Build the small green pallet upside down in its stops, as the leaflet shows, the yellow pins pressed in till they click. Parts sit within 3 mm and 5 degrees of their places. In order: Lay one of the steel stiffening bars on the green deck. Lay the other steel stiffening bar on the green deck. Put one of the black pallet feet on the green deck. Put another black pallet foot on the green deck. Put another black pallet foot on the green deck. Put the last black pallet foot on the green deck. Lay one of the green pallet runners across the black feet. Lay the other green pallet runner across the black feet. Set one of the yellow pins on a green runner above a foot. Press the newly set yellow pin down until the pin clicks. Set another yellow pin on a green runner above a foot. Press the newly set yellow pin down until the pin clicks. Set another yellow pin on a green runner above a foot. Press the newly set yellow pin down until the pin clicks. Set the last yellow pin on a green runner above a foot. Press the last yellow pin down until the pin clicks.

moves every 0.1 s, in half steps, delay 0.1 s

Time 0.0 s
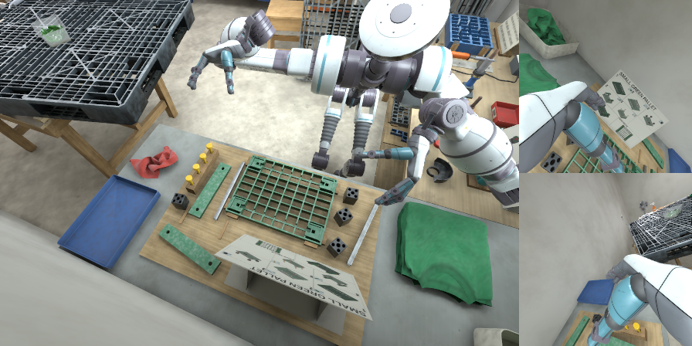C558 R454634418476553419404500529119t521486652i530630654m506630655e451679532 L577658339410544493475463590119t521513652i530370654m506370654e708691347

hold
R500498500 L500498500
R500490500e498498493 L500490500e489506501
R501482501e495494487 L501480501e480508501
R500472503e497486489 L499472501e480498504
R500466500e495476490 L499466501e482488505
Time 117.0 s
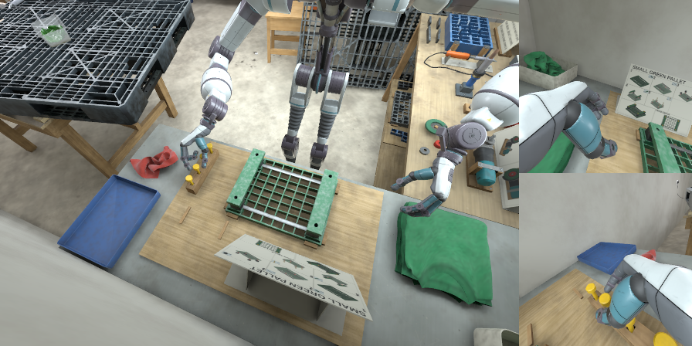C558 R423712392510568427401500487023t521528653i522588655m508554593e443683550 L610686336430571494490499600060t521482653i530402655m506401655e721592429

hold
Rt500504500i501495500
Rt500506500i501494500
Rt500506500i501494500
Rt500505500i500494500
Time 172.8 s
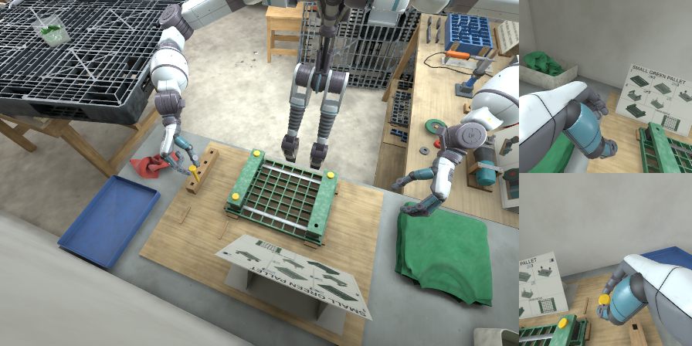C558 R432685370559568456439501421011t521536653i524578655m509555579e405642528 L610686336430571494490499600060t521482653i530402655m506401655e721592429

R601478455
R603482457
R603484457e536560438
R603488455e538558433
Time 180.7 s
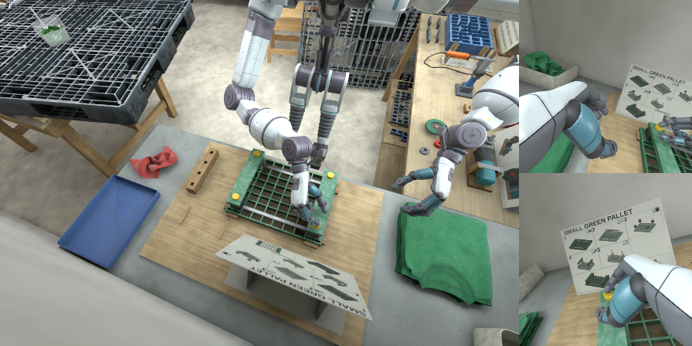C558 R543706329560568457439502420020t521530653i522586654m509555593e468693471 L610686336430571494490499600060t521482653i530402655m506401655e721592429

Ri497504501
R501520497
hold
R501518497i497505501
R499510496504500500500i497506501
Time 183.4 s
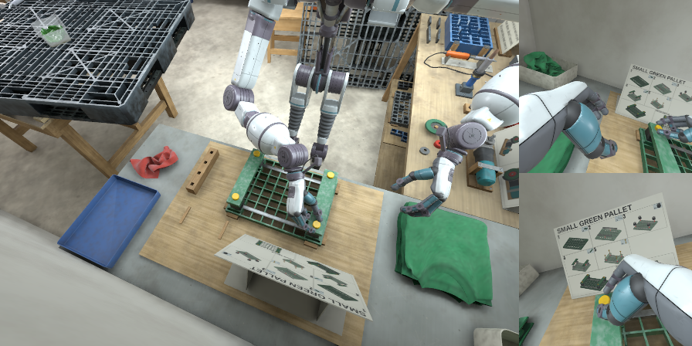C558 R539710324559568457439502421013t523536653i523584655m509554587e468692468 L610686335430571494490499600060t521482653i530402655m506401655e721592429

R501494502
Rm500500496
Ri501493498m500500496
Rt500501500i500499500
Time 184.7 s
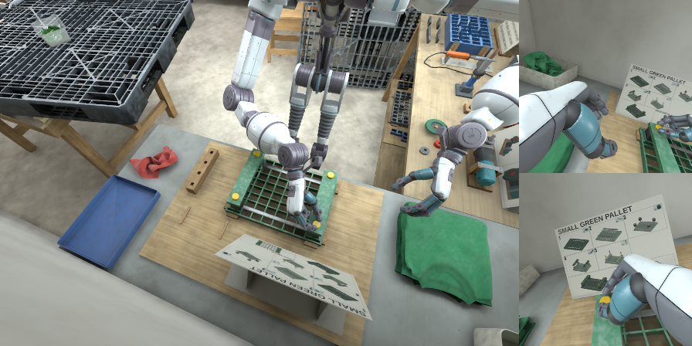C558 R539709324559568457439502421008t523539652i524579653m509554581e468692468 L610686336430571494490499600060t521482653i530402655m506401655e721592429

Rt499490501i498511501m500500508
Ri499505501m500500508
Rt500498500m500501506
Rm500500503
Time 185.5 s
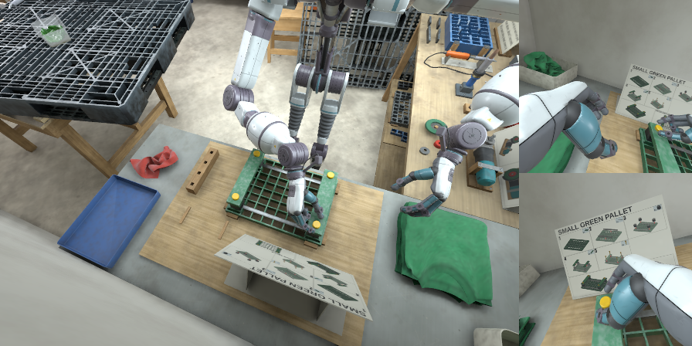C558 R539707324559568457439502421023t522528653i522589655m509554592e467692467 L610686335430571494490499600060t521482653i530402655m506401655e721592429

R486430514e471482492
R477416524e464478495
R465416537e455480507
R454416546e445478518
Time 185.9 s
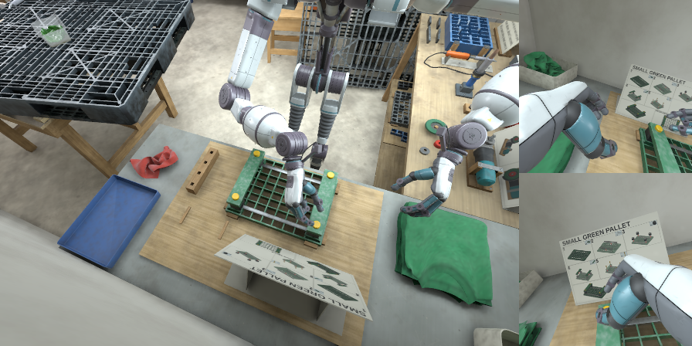C558 R535691328559568457439502421023t522528653i522589655m509554593e460687467 L610686335430571494490499600060t521482653i530402655m506401655e721592429

R444434559e436480534
R434450567e432480551
R432472568e435484563
R439494563e441486569
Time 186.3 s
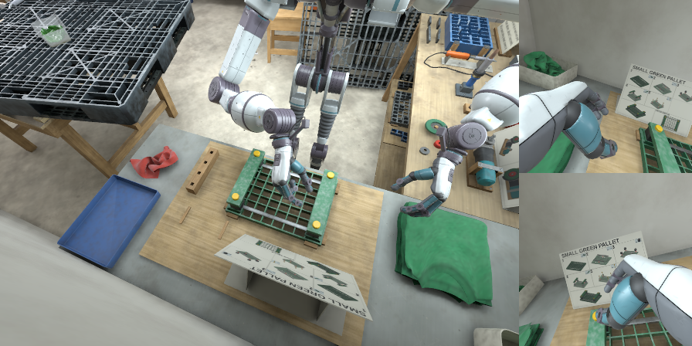C558 R525679339559568456439502421023t522528653i522589655m509554593e450684474 L610686335430571494490499600060t521482653i530402655m506401655e721592429

R452512552e456490563
R467518535e471494550
R482518520
R494512507
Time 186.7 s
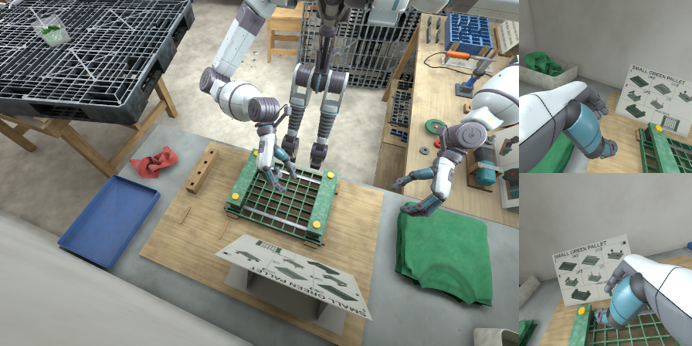C558 R514680351559568457439502421023t522528653i522589655m509554593e440682488 L610686336430571494490499600060t521482653i530402655m506401655e721592429

hold
hold
hold
hold
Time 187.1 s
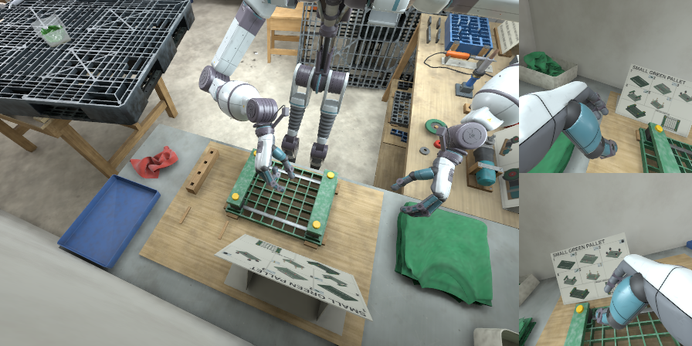C558 R513681351559568457439502421023t522528653i522589655m509554593e440682488 L610686335430571494490499600060t521482653i530402655m506401655e721592429

hold
hold
hold
hold
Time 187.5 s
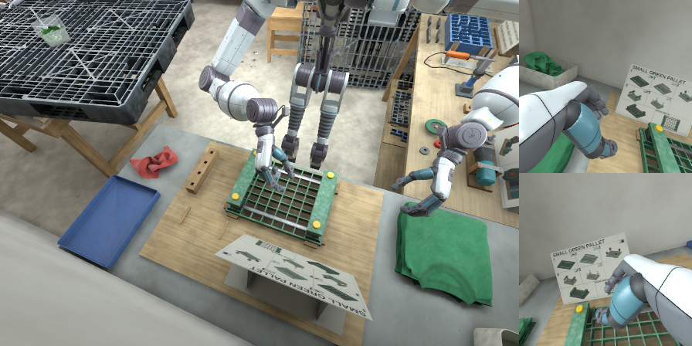C558 R513681351559568457439502421023t522528653i522589655m509554593e440682488 L610686336430571494490499600060t521482653i530402655m506401655e721592429

hold
hold
hold
hold
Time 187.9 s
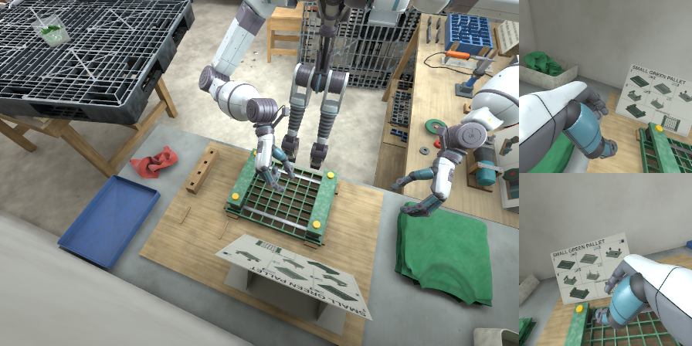C558 R513681351559568457439502421023t522528653i522589655m509554593e440682488 L610686335430571494490499600060t521482653i530402655m506401655e721592429

done
